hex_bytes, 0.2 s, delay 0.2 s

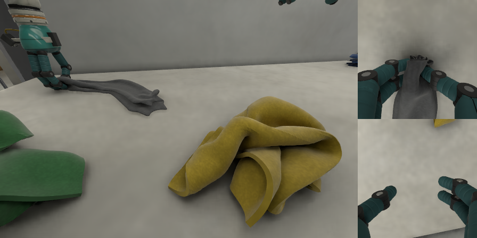R 231 -69 304, -1 100 9, -100 -1 1, 60, tips 0 -39 145, 12 38 147, -12 38 146. L -361 118 394, 0 100 0, -7 0 100, 11, tips 0 14 143, 12 -15 145, -12 -14 145. Base. Head 0 32. Camera 933, 0 53 85, 100 0 0

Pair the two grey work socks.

8008008008008008008618008008008008008008008008007F98097F4800800800AEA80082780A8007DC7FD8007DB808800800800800800
